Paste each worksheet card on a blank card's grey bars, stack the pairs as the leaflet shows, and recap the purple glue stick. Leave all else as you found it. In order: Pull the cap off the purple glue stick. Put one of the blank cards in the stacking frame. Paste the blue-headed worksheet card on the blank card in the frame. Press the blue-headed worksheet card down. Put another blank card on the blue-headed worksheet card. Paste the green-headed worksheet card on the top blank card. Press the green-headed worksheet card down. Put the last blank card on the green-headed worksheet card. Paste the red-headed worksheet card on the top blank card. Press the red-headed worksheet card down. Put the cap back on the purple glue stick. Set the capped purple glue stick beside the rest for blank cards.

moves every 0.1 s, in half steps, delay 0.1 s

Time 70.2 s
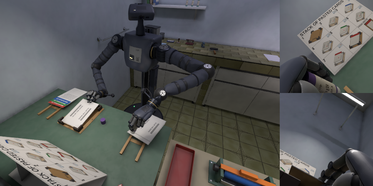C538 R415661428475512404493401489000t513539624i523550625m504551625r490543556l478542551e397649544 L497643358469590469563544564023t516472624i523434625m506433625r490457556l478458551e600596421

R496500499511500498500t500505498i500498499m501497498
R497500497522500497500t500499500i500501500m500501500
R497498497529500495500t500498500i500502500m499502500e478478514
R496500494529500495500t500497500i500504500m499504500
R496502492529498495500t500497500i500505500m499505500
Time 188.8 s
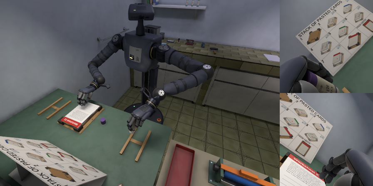C538 R405656418466572439465431437013t515533624i524561625m506561625r490540566l479539559e394643536 L496643359469590469564544563023t515472624i524435625m506433625r490457556l478459551e599597421

R480500510497508503500
R492500504
hold
hold
R520500492
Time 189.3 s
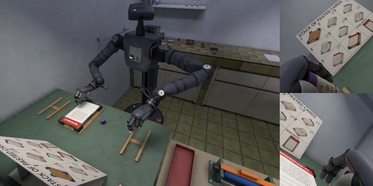C538 R399657421460569440462428442013t515533624i524561625m506561625r490540566l479539559e394644539 L496644359469590469564544563023t515472624i524435625m506433625r490457556l478459551e599597421

R542502481
R563504471e531520453
R573502466e536520445
R568504468e538518450
R555508474e534514461
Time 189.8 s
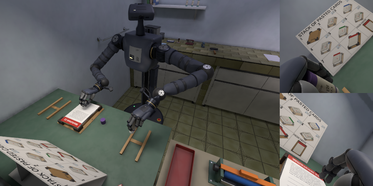C538 R411657416460569440462428442013t515533624i524561625m506561625r490540566l479539559e400648530 L496644359469590469564544563023t515472624i524435625m506433625r490457556l478459551e599597421

R533518484
R513526487
R496522482
R487516470t500497501
R481510462t500494502
